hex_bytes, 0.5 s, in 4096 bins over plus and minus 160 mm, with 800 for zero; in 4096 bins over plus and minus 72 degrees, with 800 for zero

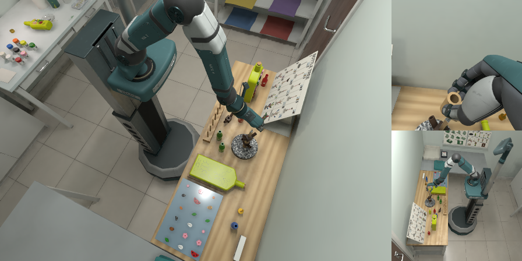R 222 851 407, 29 93 24, 65 -1 -76, 16, tips 16 31 124, 22 62 125, 4 61 125. Base. Camera 1163, -5 91 40, 100 6 0

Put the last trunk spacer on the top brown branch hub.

73E82B86982977179CFDE800800800800800800800800800800800800
